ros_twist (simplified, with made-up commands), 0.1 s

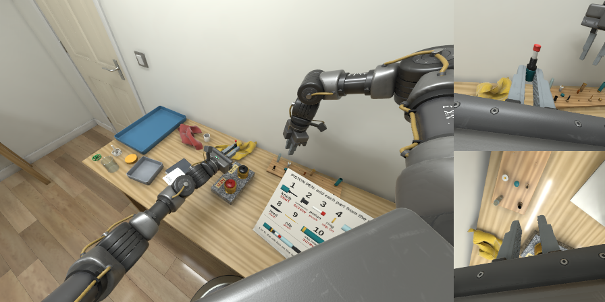R 506 -452 199, -1 0 -100, -97 26 1, 26. L 598 -237 193, 43 -90 0, -90 -43 0, 12. Base. Head -20 48. Camera 125 -28 749, 63 -23 -74, -34 -94 0

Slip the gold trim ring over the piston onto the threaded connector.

right_twist: {linear: {x: -0.160, y: -0.153, z: -0.098}, angular: {x: 0.00, y: 0.01, z: 0.44}}
right_gripper: {position: 0.026}
left_twist: {linear: {x: 0.000, y: 0.000, z: 0.000}, angular: {x: 0.00, y: 0.00, z: 0.00}}
left_gripper: {position: 0.000}
cmd_vel: {linear: {x: 0.000, y: 0.000}, angular: {z: 0.00}}
head: {pan: 0.00, tilt: 0.00}
